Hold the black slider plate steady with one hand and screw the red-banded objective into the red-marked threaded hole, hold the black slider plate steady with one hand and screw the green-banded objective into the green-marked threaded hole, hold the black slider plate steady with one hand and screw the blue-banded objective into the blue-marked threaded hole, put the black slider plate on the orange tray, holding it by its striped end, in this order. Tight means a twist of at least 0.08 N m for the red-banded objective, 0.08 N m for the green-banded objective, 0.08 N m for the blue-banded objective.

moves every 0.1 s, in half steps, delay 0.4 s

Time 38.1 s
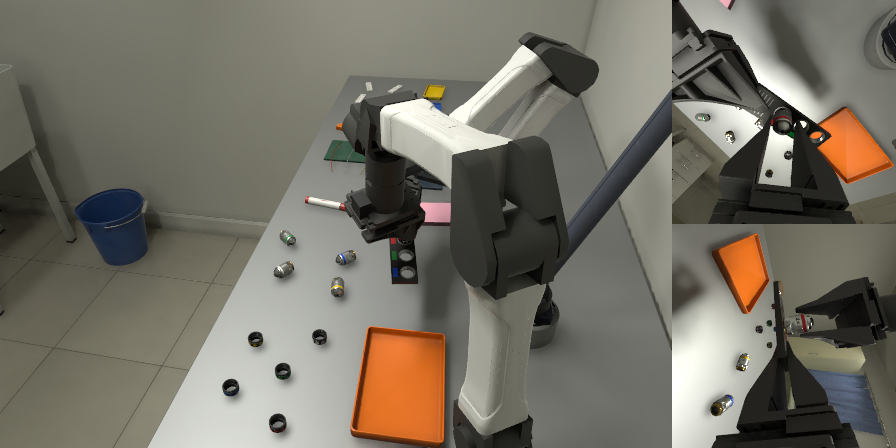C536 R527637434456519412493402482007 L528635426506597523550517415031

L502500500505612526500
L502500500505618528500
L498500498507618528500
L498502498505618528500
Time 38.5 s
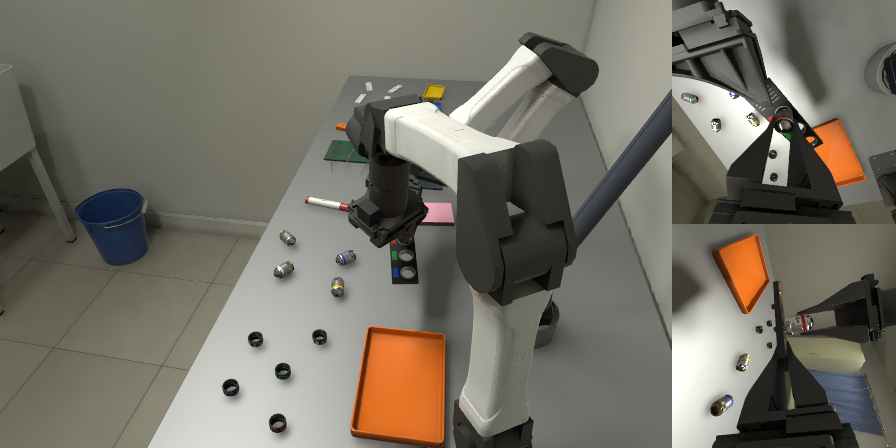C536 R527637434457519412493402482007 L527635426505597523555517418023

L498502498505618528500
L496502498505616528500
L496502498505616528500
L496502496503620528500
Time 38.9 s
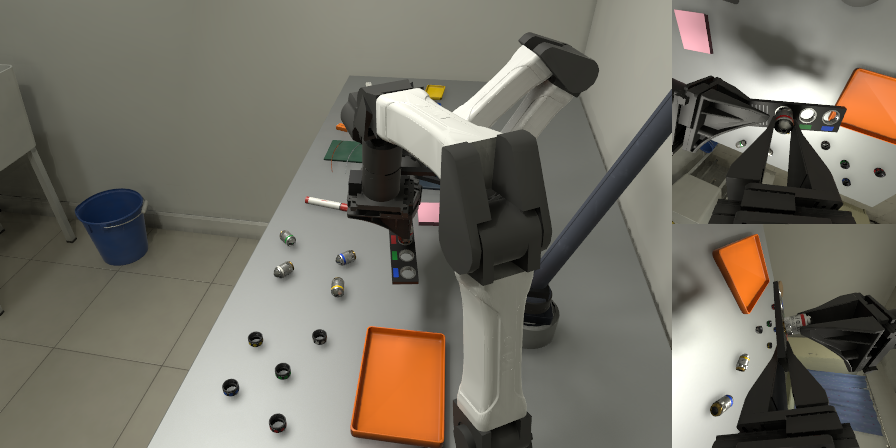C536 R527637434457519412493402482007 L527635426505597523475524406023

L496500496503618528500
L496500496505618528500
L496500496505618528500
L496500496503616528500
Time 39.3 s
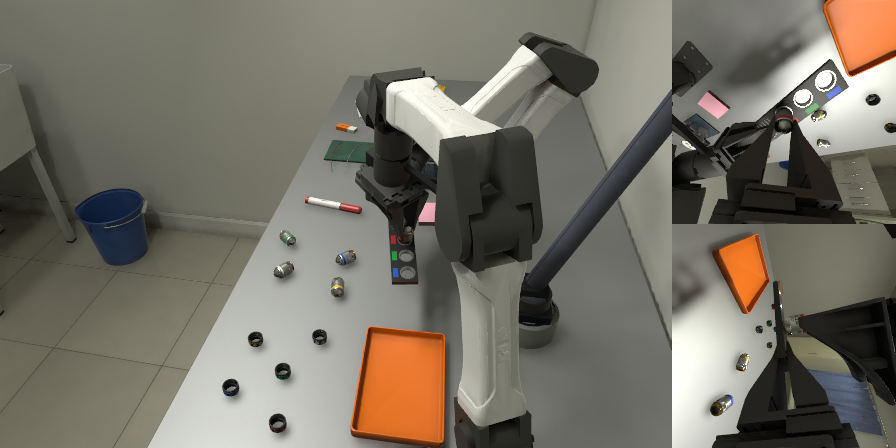C536 R527637434457519412493402482007 L527635426505597524412515455023

L496500496503616528500
L496500498505618530500
L498500498505618530500
L498498500505616530500
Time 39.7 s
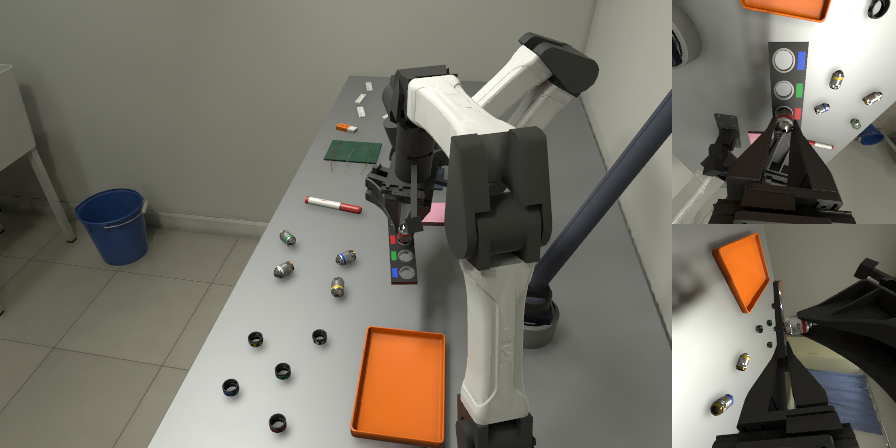C536 R527637434456520412493402482007 L526635426505597524406496534023

L496498500505616530500
R502488496 L494498500505608528510
L498498500503574518508
R502488498 L498498500502536510500
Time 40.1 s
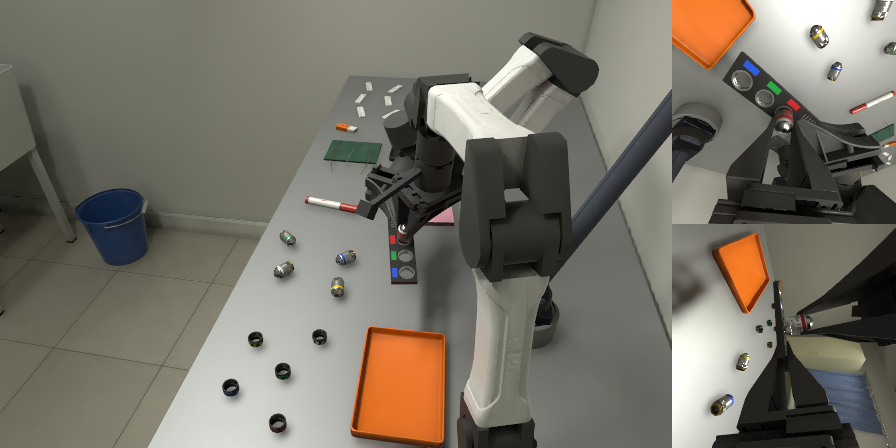C536 R527637434456520412493402482007 L526635426505597523461480590023

hold
L496498498
hold
hold
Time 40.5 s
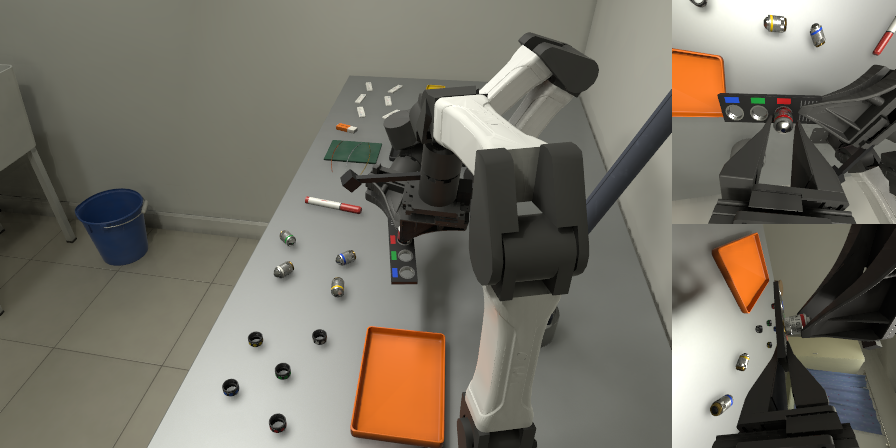C536 R527637434456519412493402482007 L526635426505597523523477594031

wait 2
L498498498498456492500
L498500498497412480500
L496500500495386474500
L498502498495384472500
L502502498493382472500
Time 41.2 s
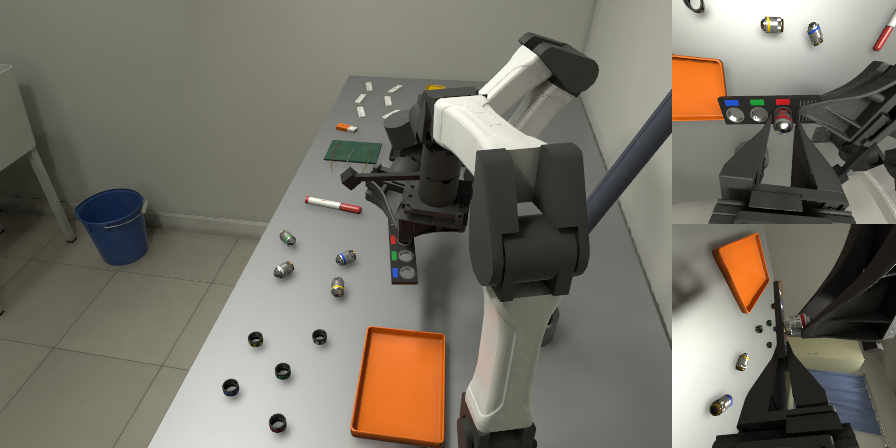C536 R527637434456519412493402482007 L526635426505597523525477594031

L502502496493382472500
L502500498493382472500
L502500498495382472500
L502500500495384472500
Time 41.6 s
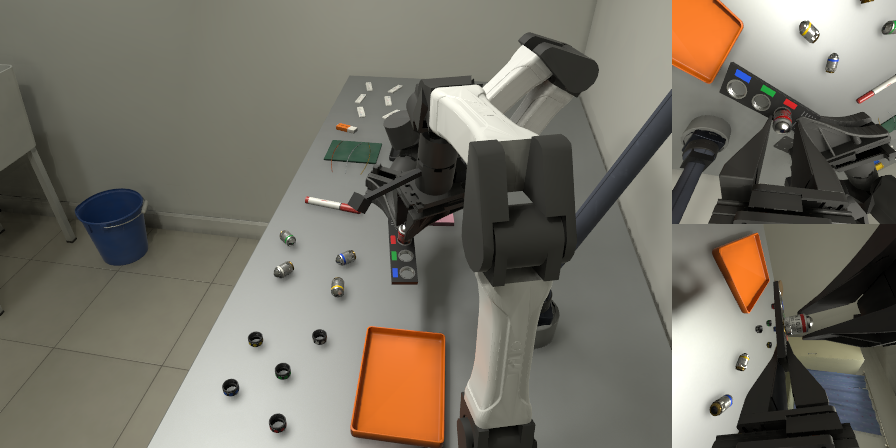C536 R527637434456519412493402482007 L526635426505597523457481588031

L502500498495384470500
L502498498495384470500
L504498500495382470500
L504500500493382470500
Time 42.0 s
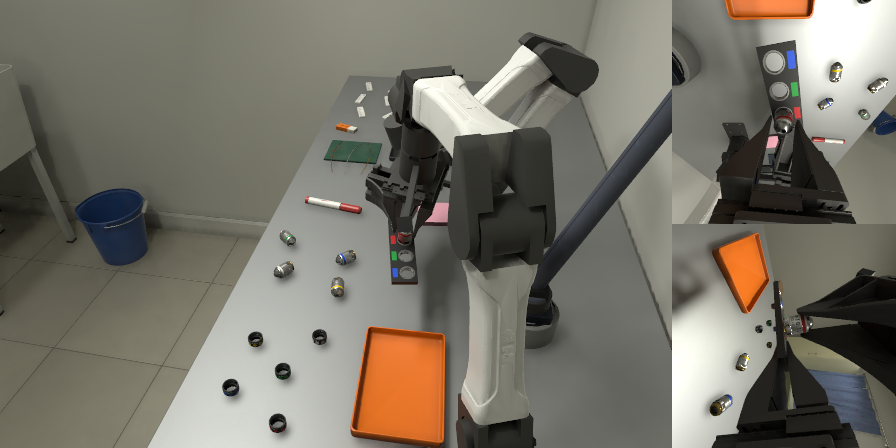C536 R527637434456519412493402482007 L526635425504597523404497528031

L504498500495382470500
L502494502495382472500
L502494504497384472500
L500496504497384472500
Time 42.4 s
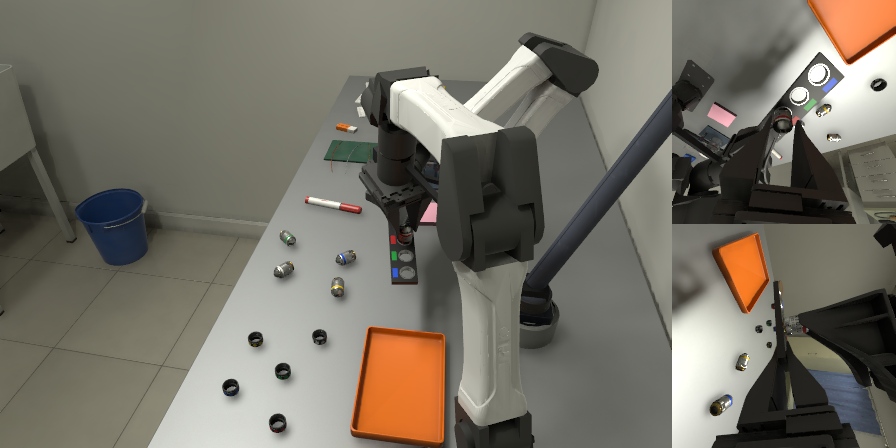C536 R527637434456519412493402482007 L527635425505597524414516451031

L500498502495384472500
L500498504495384472500
L502498504497392474500
L500498502499428484500
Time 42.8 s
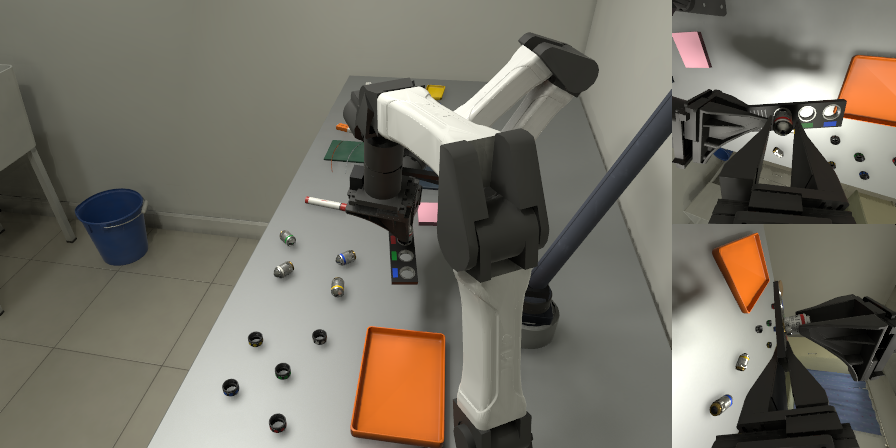C536 R527637434456519412493402482007 L527635426505597523480524405031

L500498502500474494482
L500500502502534508500
L500500500503584520500
L502500500505612526500
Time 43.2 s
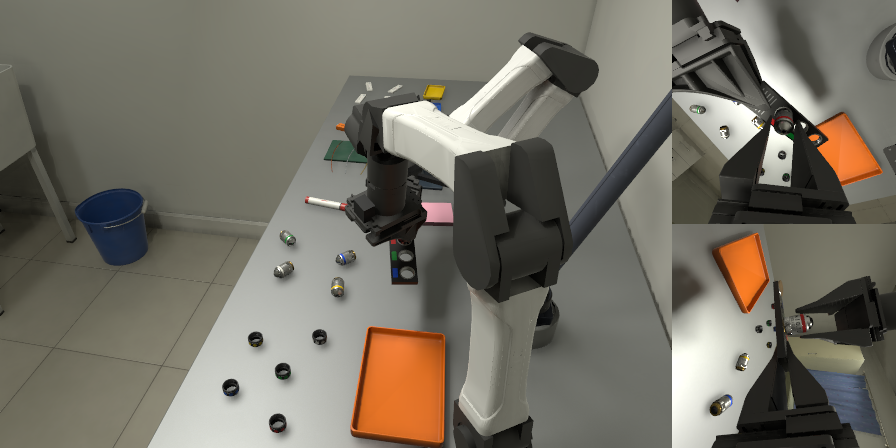C536 R527637434456519412493402482007 L527635426505597523558516420031

L504502500505616528500
L500502498505616528500
L498502498505618528500
L498502498505620528500
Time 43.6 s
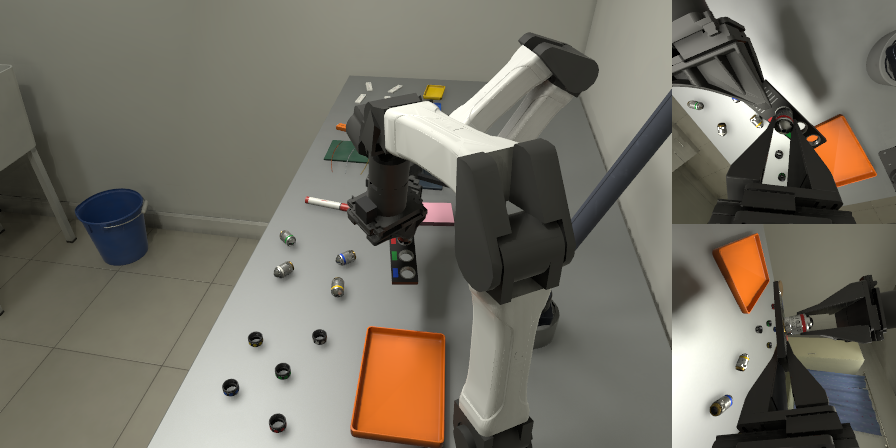C536 R527637434456519412493402482007 L527635426505597523546519413023

L498502496503618528500
L498502496503618528500
L498502498503618528500
L498500496503616528500
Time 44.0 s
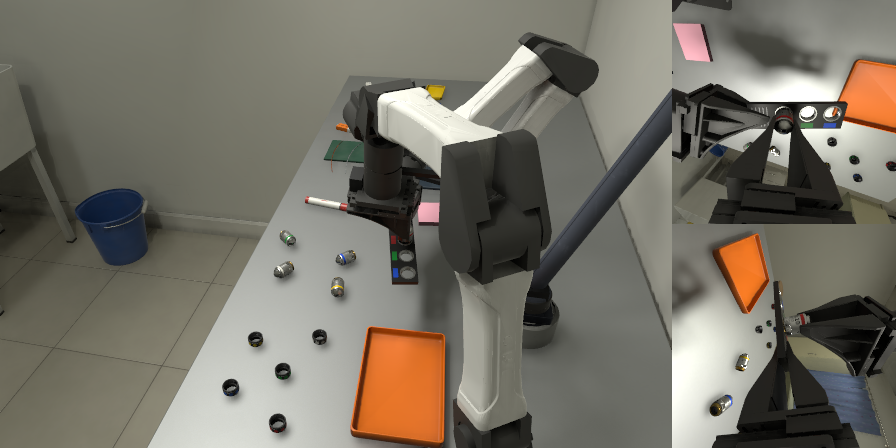C536 R527637434456519412494402482007 L527635426504597524466524409023

L498500496503618528500
L498498498503618528500
L498498498503618530500
L496498498505616530500
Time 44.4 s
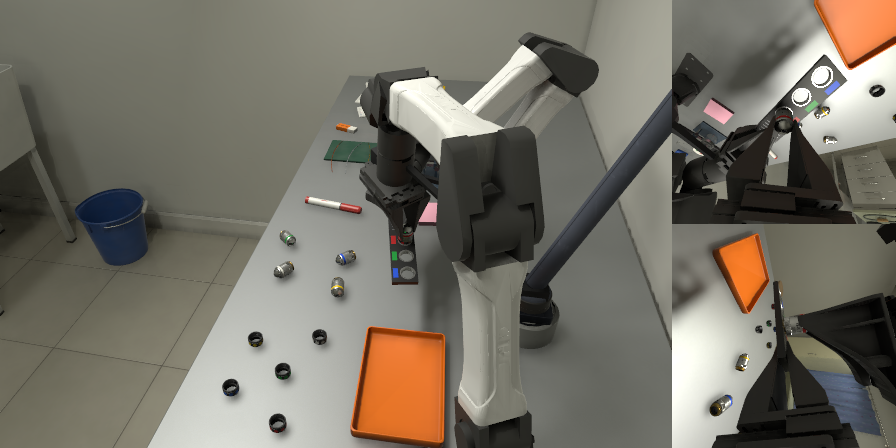C536 R527637434456519412494402482007 L527635426504597524407513464023

L496498498505618528500
L496498500505618528500
R502486498 L496498500505618530500
L496498500505614530500
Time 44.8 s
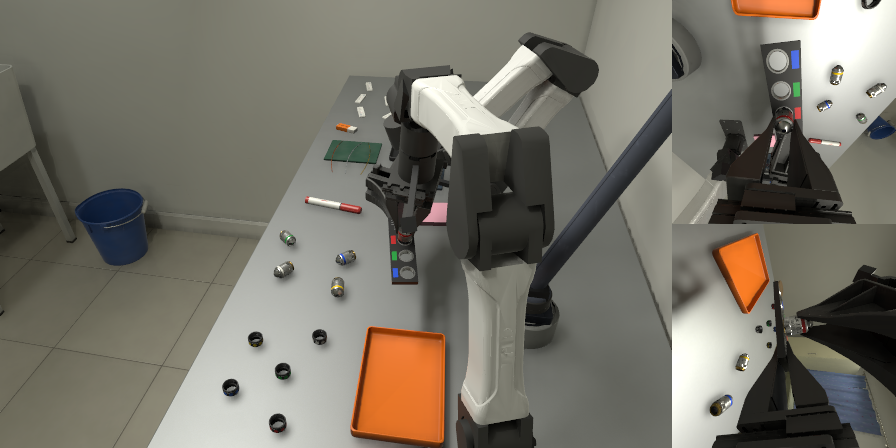C536 R527637434456519412493402482007 L527635426504597523410494543023

R504486496500494506500 L496498500505608528510
L494498500503574520508
R500484498 L496498500502534510500
hold
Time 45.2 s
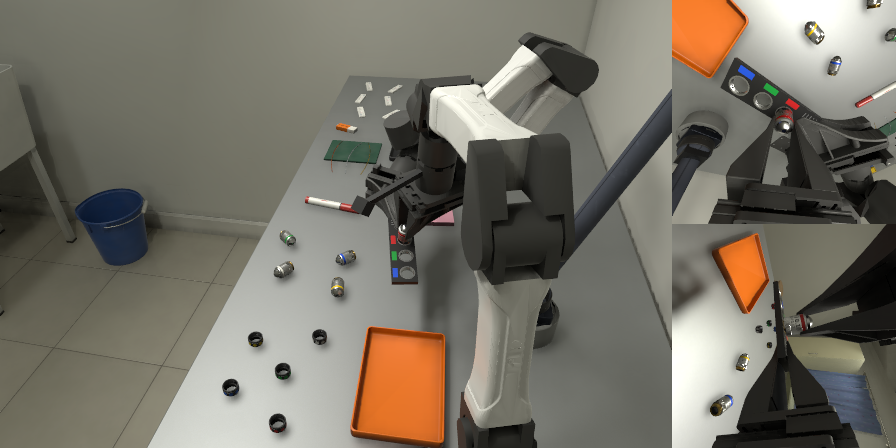C536 R527637434456519412493402482007 L526635426505597523471479594023

hold
L496496500
hold
hold
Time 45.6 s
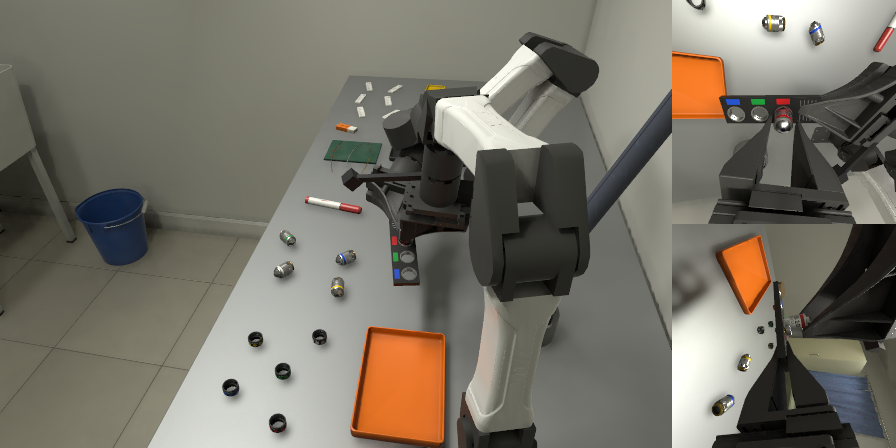C536 R527638434457521412493402481007 L526635426505597523525477594031

hold
L496496500501456488500
L498498500499410476500
L500500502497386472500
L498504498493382472500
L500506496491384470500
L502506496491382470500
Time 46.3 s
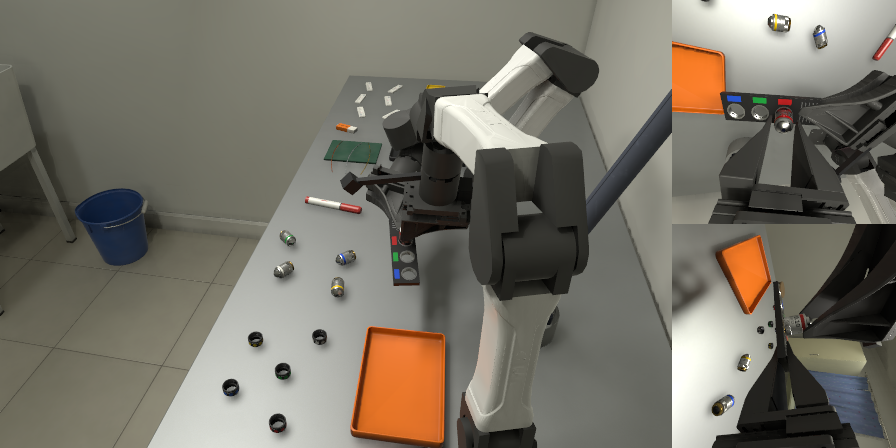C536 R527638434457521412493402481007 L526635426506597523506476597031

L502504496493384472500
L502502498493382472500
L502500498493382470500
L502500498493382470500
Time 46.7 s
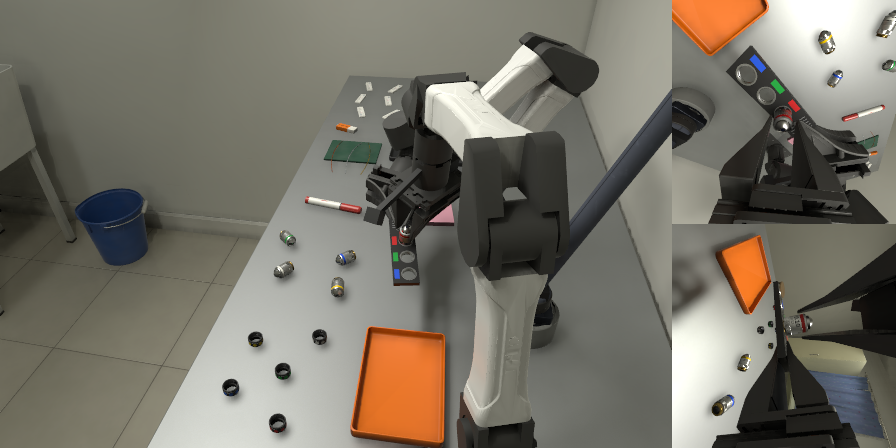C536 R527638434457521412493402481007 L526636426506597524431487571031

L502500498493384470500
L504498500495384470500
L504500500495384470500
L504500500494382468500
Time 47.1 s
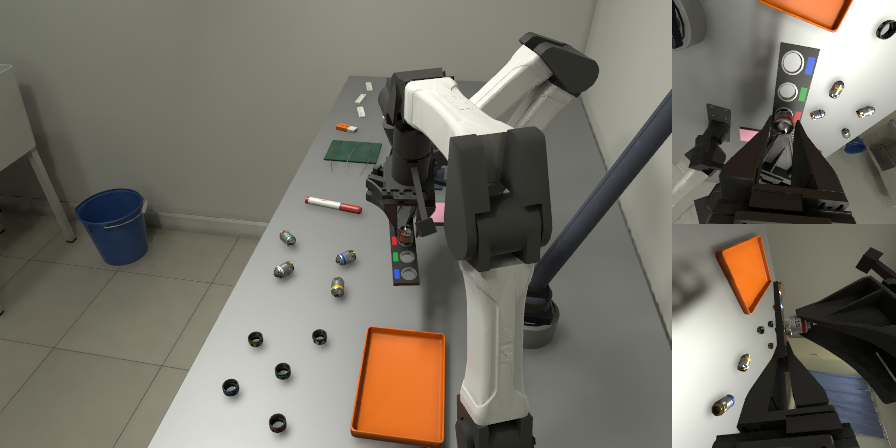C536 R527637434457521412493402481007 L527636425505597524400506498031

L502496502495384470500
L502494502495382470500
L502494502495384470500
L500496504495382470500
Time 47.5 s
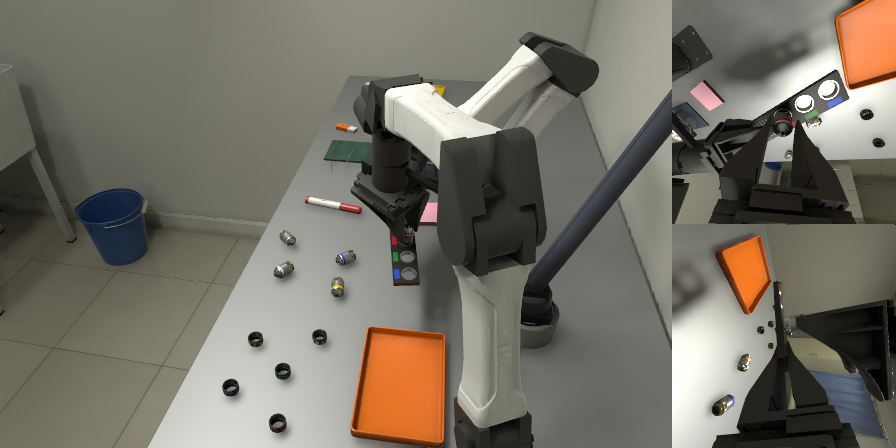C536 R527637434457521412493402481007 L527636425505597524435522427031

L500498504495384472500
L502498502495392474500
L500498502497428482500
L500498502500474494482
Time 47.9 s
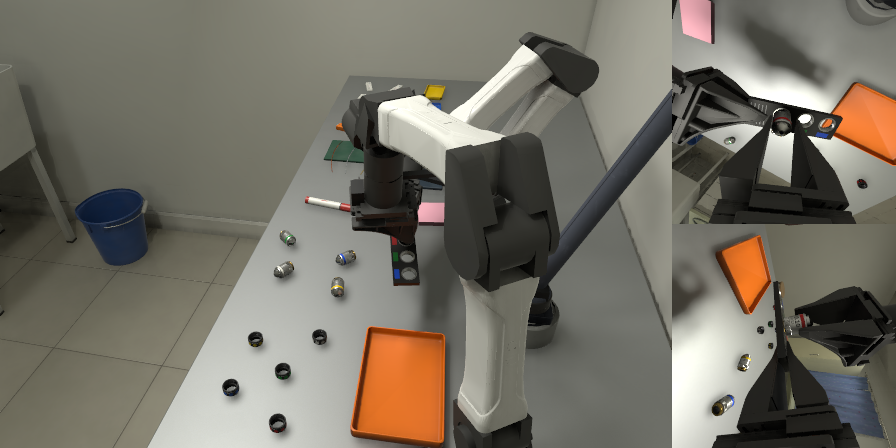C536 R527637434457521412493402481007 L528636426506597524512524404031

L500500502502534510500
L500500500503582522500
L502500500505612528500
L500500498505618528500
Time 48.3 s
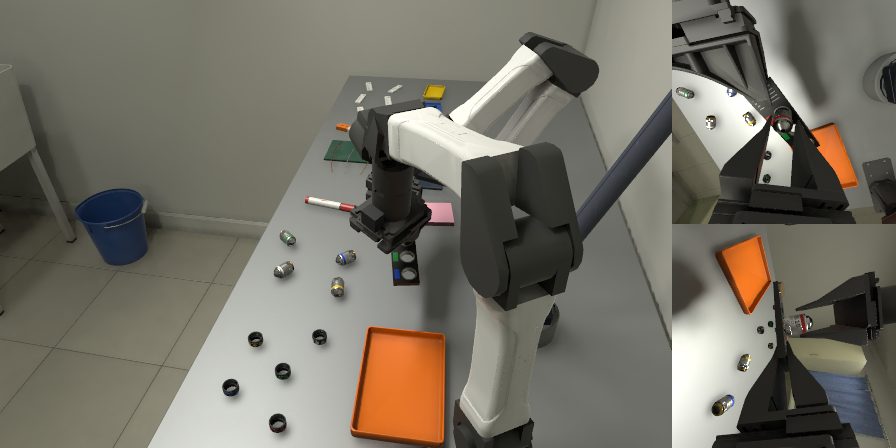C536 R527637434457521412493402481007 L528636426506597524568514428031

L498500498505618528500
L496502498505616528500
L496502498505616530500
L494500498505616530500
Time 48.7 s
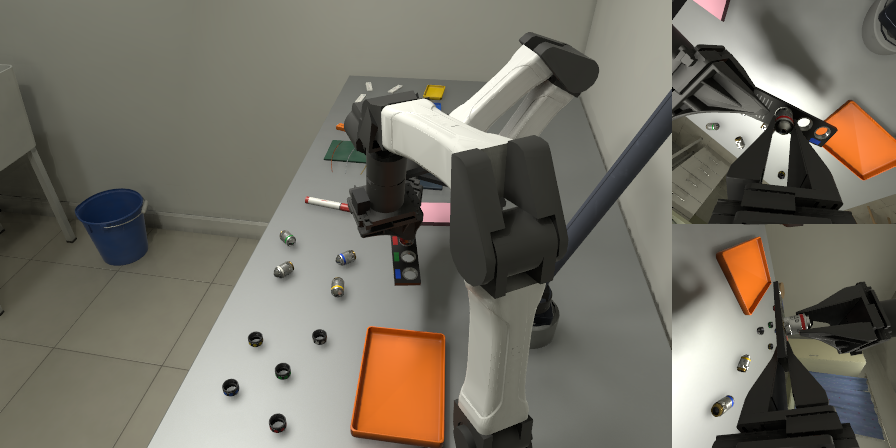C536 R527637434458520412493402481007 L528635426505597524517523404023

L494500500505618530500
L494500500505618530500
L494498498505616530500
L494498498505616530500
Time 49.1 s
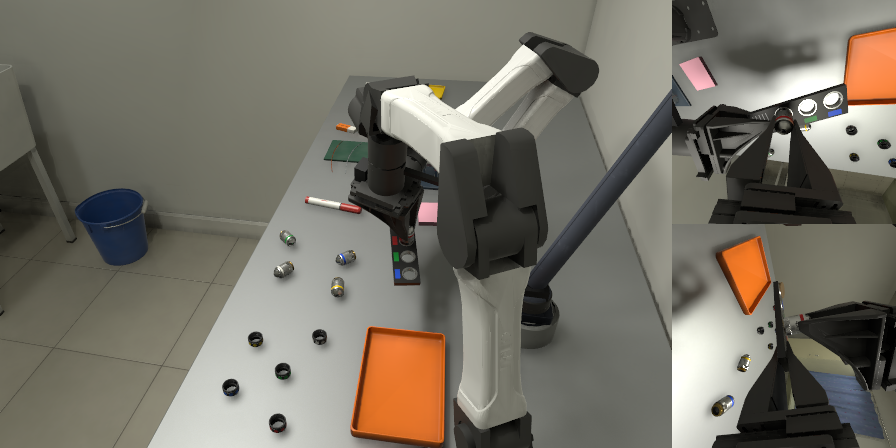C536 R527637434457520412493402481007 L528636426505597524439522424023

L494498498505618530500
L494500500505618530500
L494498500505616530500
L496498500505618530500
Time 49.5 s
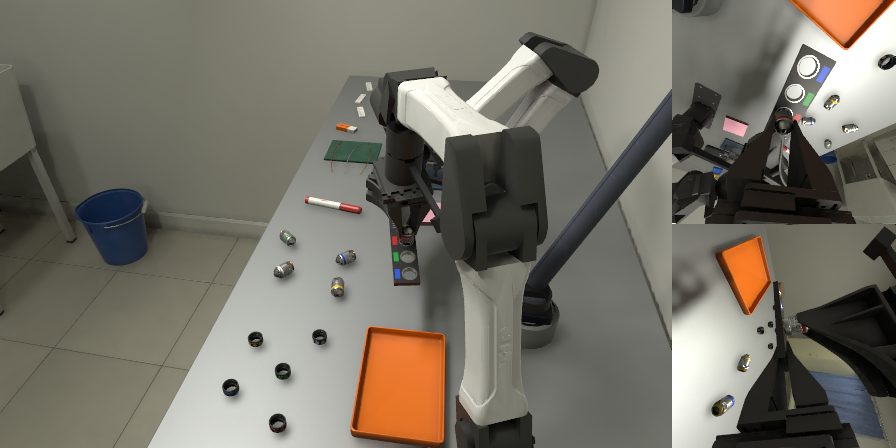C536 R527637434457520412493402481007 L527636426505597524400507493023

L496498500505616530500
L496496500507618530500
L494496500507618530500
R500484498498496510500 L494496500507608530510
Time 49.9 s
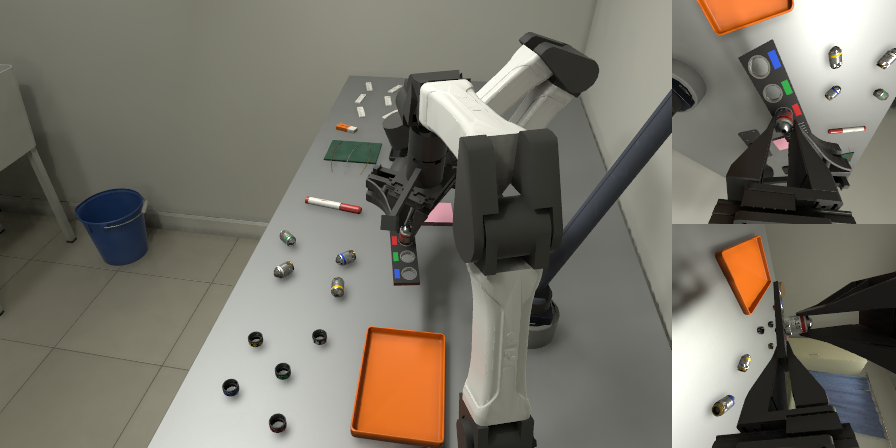C536 R527637434457521412492402481007 L527636426505597524427488567023

R500482498 L496496500505574520508
R500484496498496510500 L496496500502534510500
R500484496
hold
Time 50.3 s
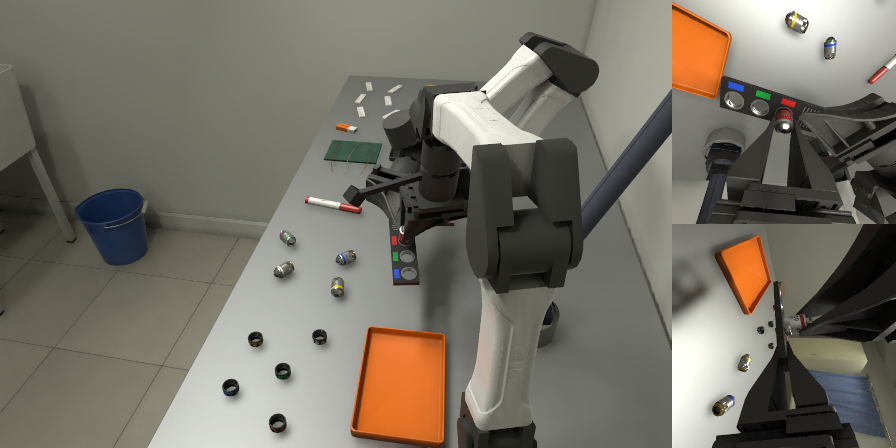C536 R527637434457520412492402481007 L526636426506597524500476597023

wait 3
R500486498 L500500498498456490500
L502500498495410478500
L500500500493388472500
L500500498493384472500
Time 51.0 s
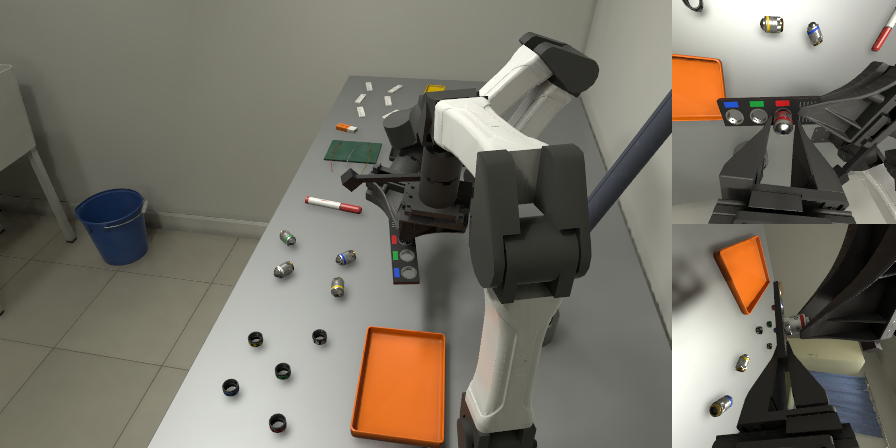C536 R527637434457520412493402481007 L526635426505597524525476594031

L502500496493384472500
L502498496493384472500
L500498496493384472500
L502500498493382470500
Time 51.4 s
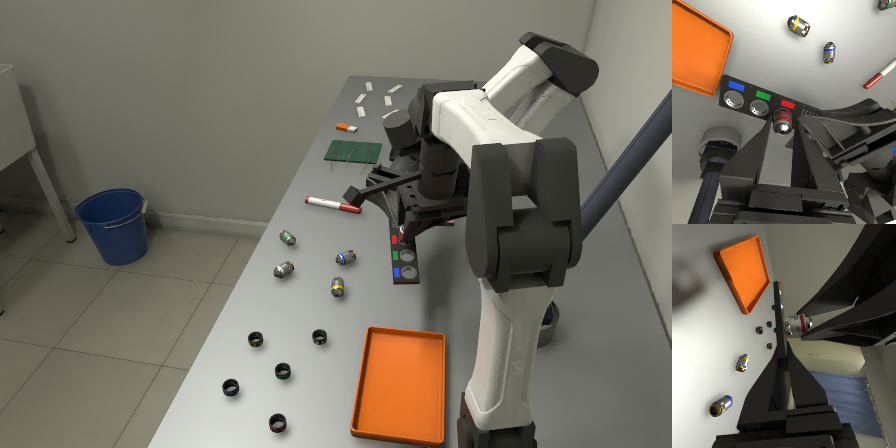C536 R527637434457520412493402481007 L526635426505597524475478594031

L504500498493382470500
L504500500493382470500
L504500500495384472500
L504500500495384472500
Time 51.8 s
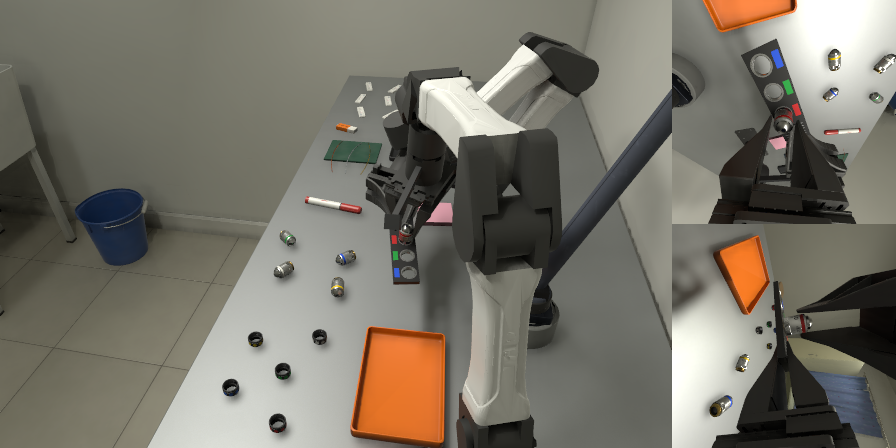C536 R527637434457520412493402481007 L526635425505597524412493547031

L502500500495382470500
L502498500495382470500
L502496502497384472500
L502494502497384472500
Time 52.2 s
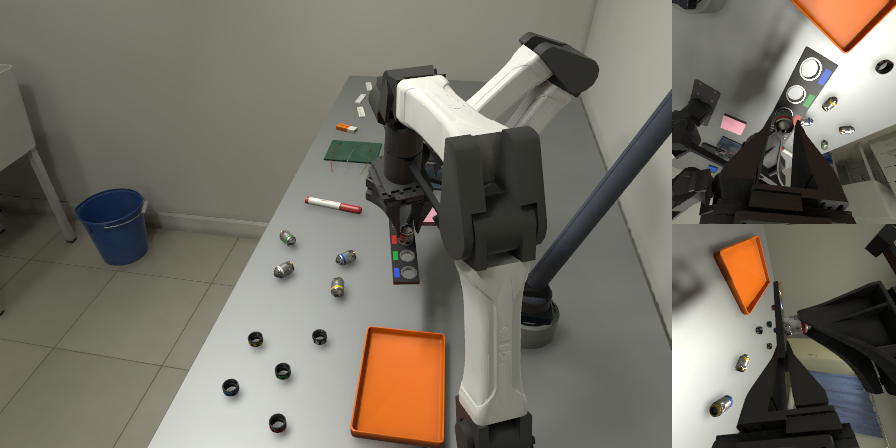C536 R527637434457520412493402481007 L527635425505597524406512469031

L500494504497384472500
L500496504495384470500
L502498504495384470500
L502500504495390474500
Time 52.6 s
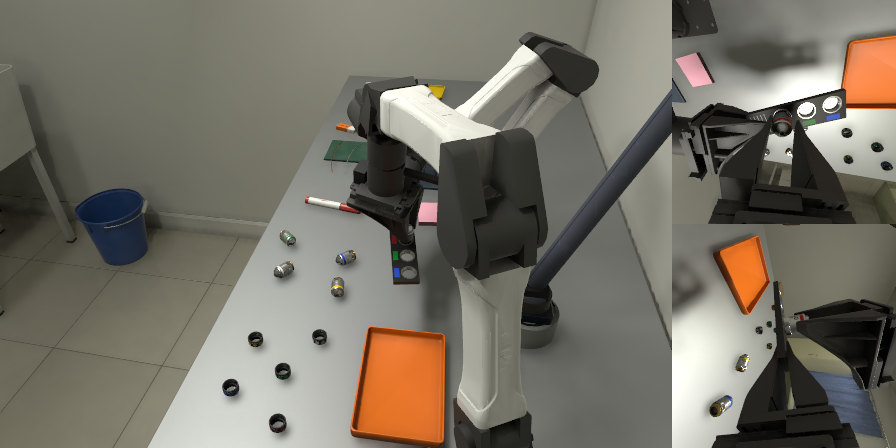C536 R527637434457520412493402481007 L528635425505597524462524411031

L500500502497426484500
L500498502500474494482
L500498502504536508500
L500498500505584520500
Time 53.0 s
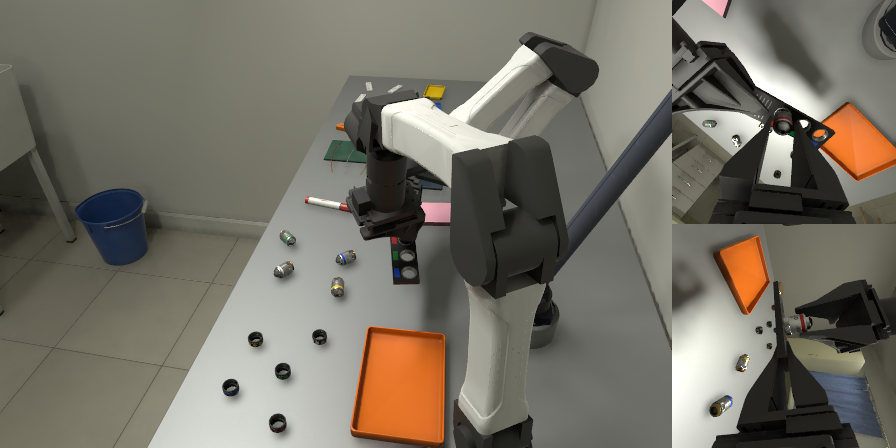C536 R527637434457520412493402481007 L528635426505597524542519411031

L502498500505612526500
L502498498505618528500
L498498498505618528500
L496498496505618528500
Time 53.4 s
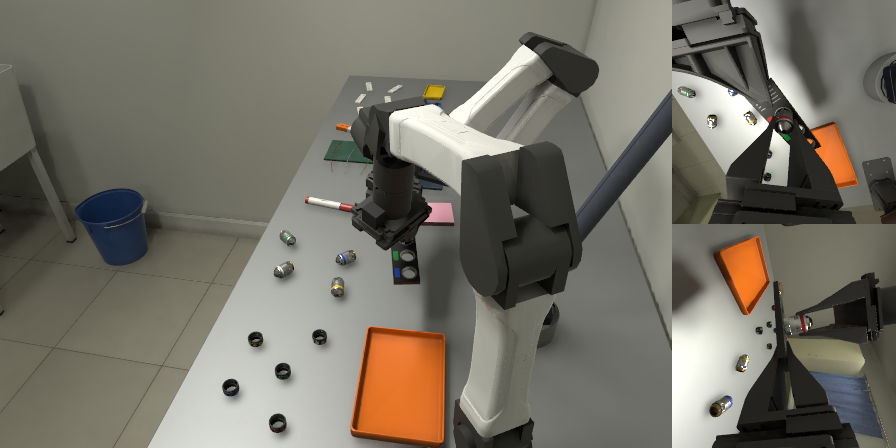C536 R527637434457520412493402481007 L528635426505597524562516423023

L496498496505618528500
L498498498505618528500
L496498498505618528500
L496498498505618528500
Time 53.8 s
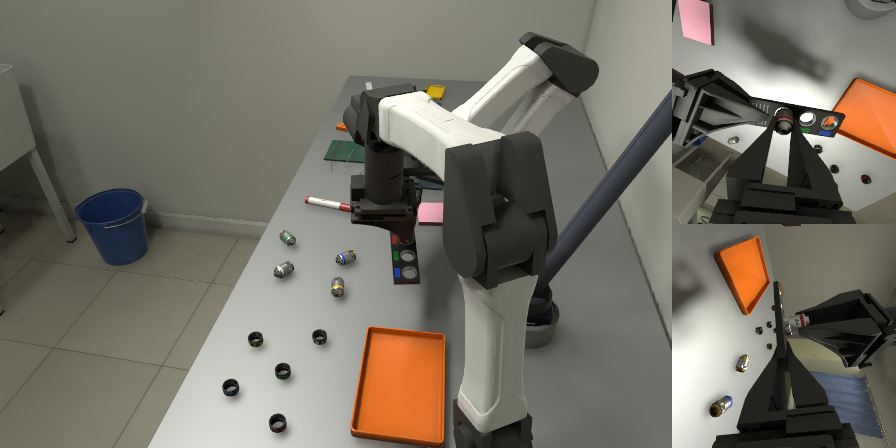C536 R527637434457520412493402481007 L528635426505597523487524404023

L496498496505618530500
L496496496505616530500
L496496498505618530500
L496498498505618530500
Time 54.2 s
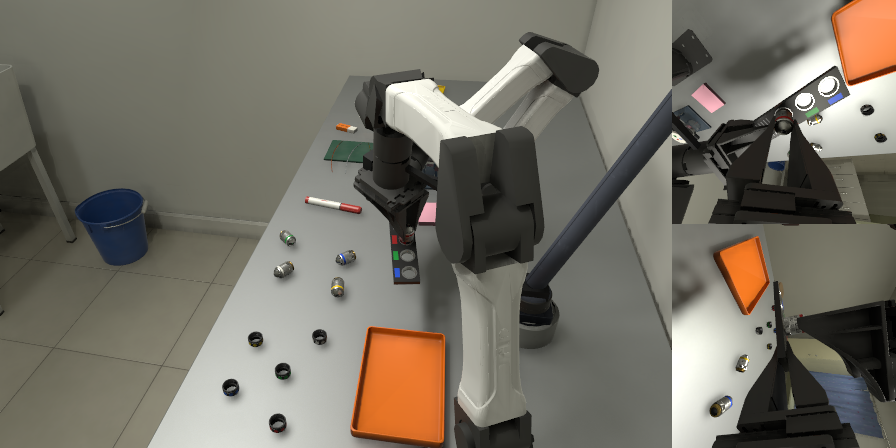C536 R527637434457520412493402482007 L528635425505597523418517446023

L496498500505618530500
L496498500505616528500
R498486500 L496496500505618530500
L494496500505616530500
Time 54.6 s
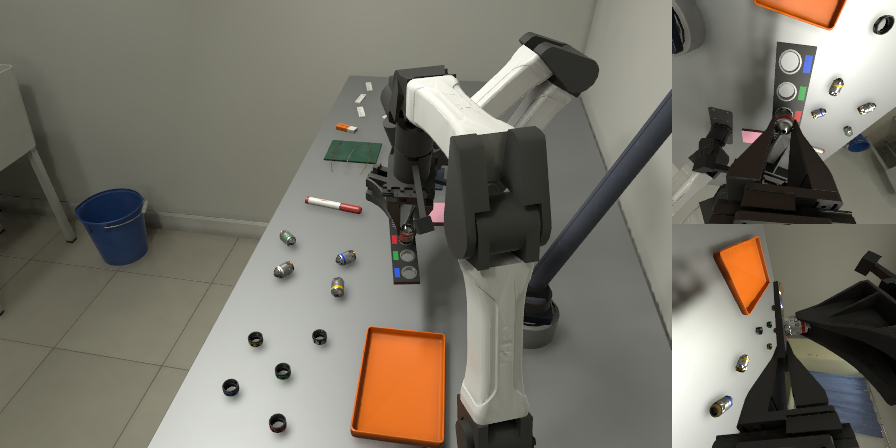C536 R527637434457520412493402482007 L527635425504597524403499523023

R500484498 L494496500505616530500
L494496500505608528510
L498496500503574518508
L498496498502534510500
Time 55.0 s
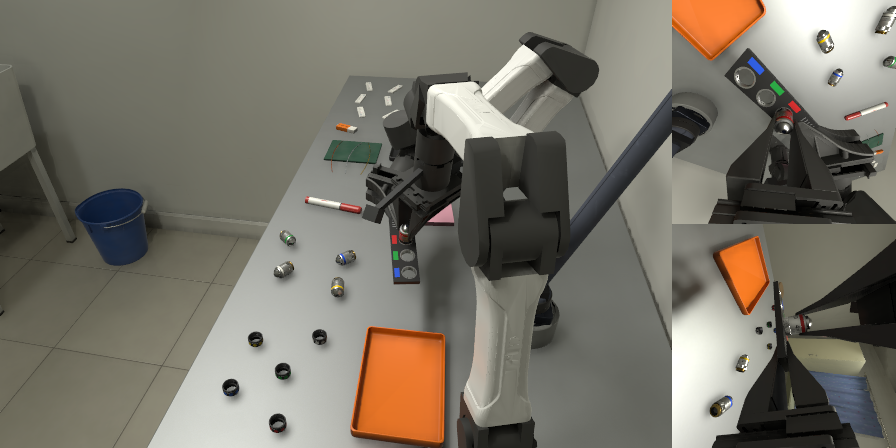C536 R527637434457520412493402482007 L527635426505597523451482585023

R500486498 L496498498
hold
hold
hold
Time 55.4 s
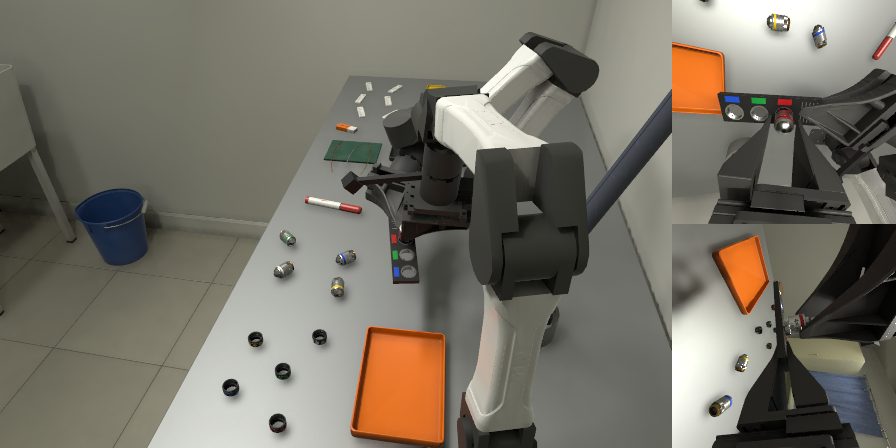C536 R527637434457520412493402482007 L526635426505597523521476595031

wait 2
L500498500498458490500
L502498500497412478500
L498498502495388472500
L498500500493386472500
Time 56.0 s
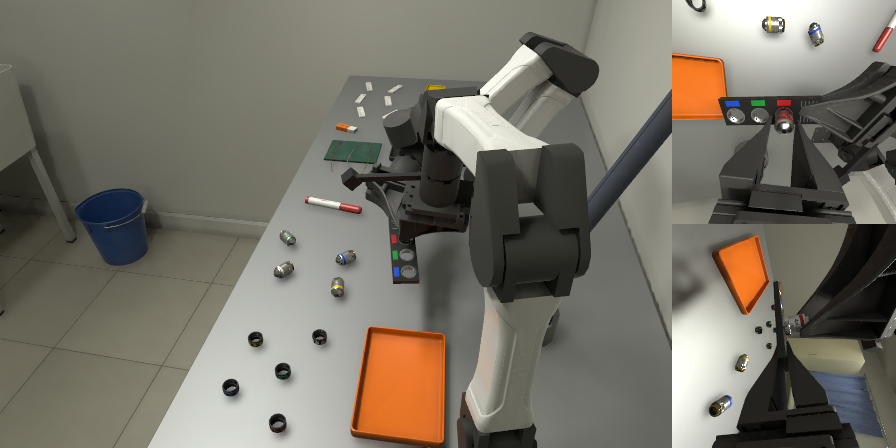C536 R527637434457520412493402482007 L526635426504597523524477594031

L502502498493384472500
L502502498493382472500
L502500496493382472500
L502500498495390472500
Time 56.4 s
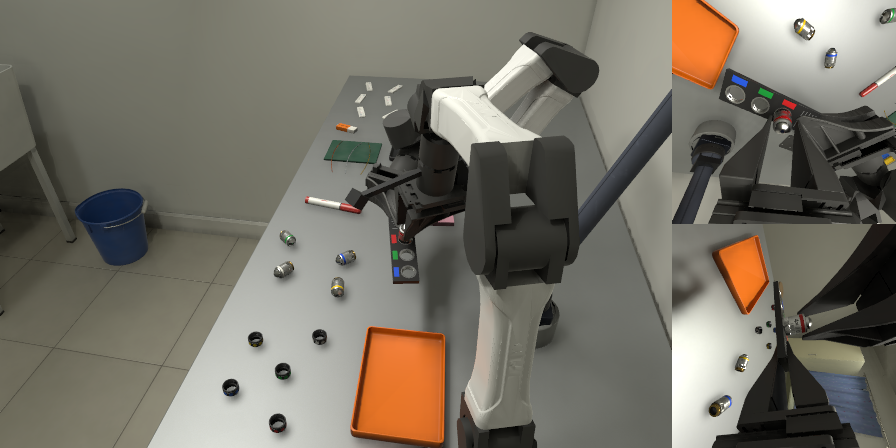C536 R527637434457520412493402482007 L526635426505597524466480592031

L502500498497426482500
L502500500496466492500
hold
L500502502500498498500
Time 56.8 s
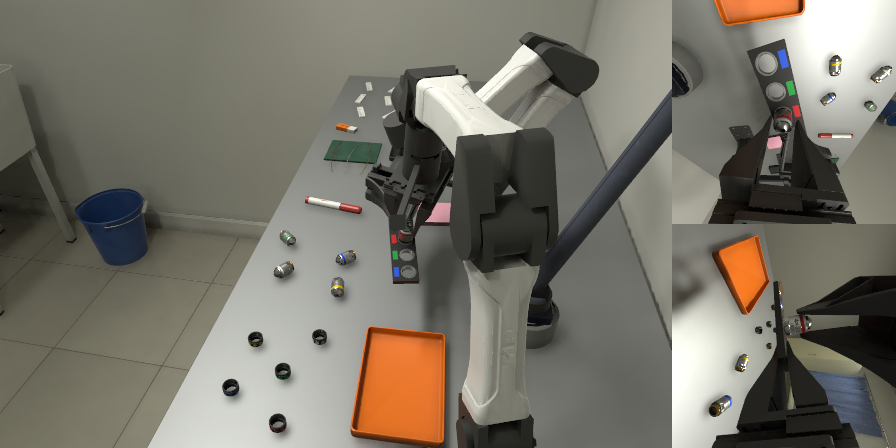C536 R527637434457520412493402482007 L526635425505597523408495538031

hold
L500502500500500500482
hold
hold
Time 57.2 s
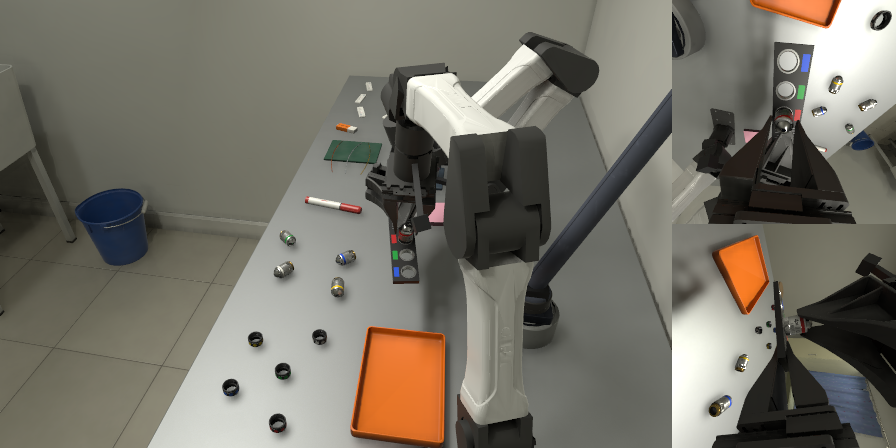C536 R527637434457520412493402482007 L526634425505597523401501516031

hold
L498502500500524506500
L500500500503566516500
L498500500505600526500
L498500500505614530500
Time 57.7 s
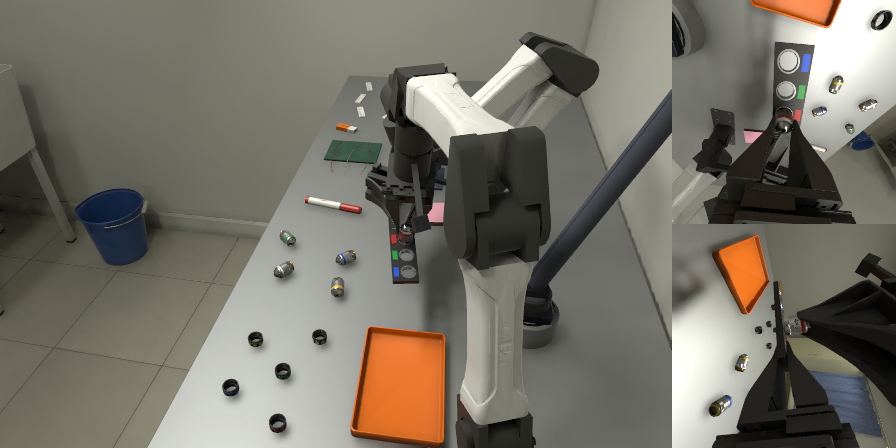C536 R527637434457520412493402482007 L527635425505597523401501516023

L498500502505618530500
L498500502505618528500
L498498502505620530500
L496498500505622530500
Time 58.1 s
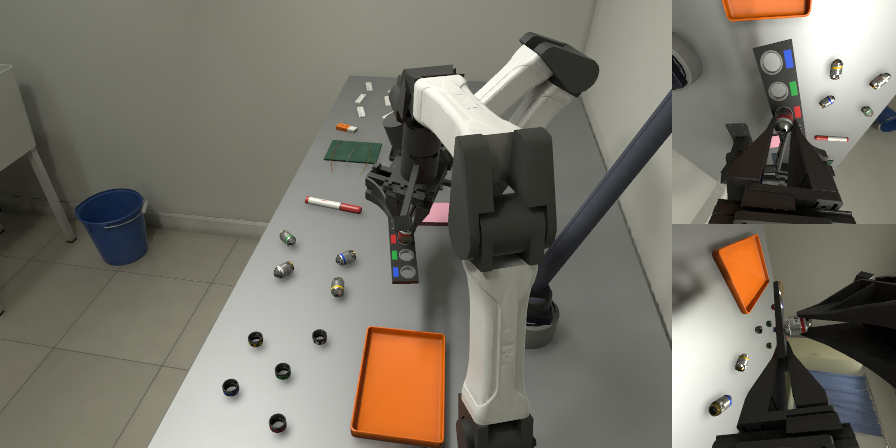C536 R527637434457520412493402481007 L527635426505597523414492551023

L498496498503600526500
L502496498503560516500
hold
hold
